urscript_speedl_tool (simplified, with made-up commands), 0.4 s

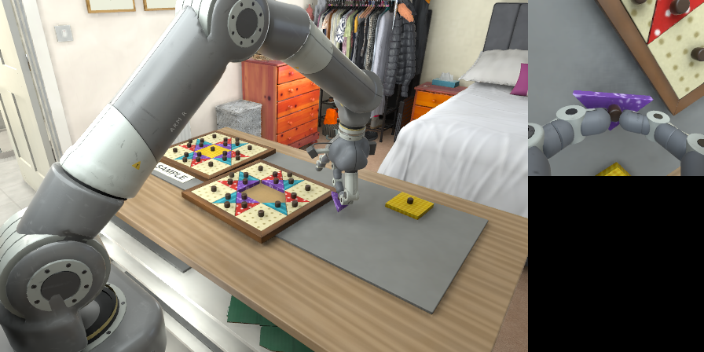R 197 467 838, -2 99 16, -11 -16 98, 8, tips 0 -18 158, 30 119 162, 0 14 161, -30 115 165. Base. Camera 533, 0 44 90, 100 1 0

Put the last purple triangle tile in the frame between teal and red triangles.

speedl(in_tool([0.212, 0.092, -0.007, 0.00, -0.18, 1.13]), a=5)
rq_move(255)
set_thumb([0.000, 0.000, 0.000])
set_index([0.000, -0.004, 0.004])
set_middle([0.000, 0.000, 0.000])
set_ring([0.000, 0.000, 0.000])
set_base([0.000, 0.000, 0.000])
